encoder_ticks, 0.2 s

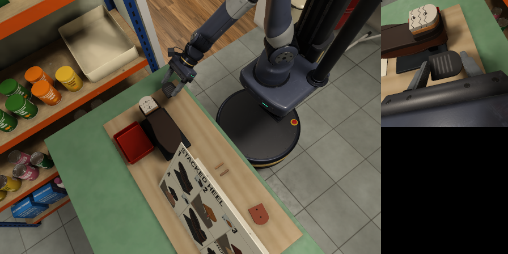R joints 35 21 118 -78 -25 -124, 478 -184 139, 77 -5 -63, -7 -100 -1, 65. Torso joints 510. Base. Camera 678 329 955, -18 -36 -92, -78 62 -9
2448,2291,3390,1158,1768,640,65,510,0,0,2048

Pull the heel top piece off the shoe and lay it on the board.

2458,2386,3401,1333,1736,434,31,510,0,0,2048
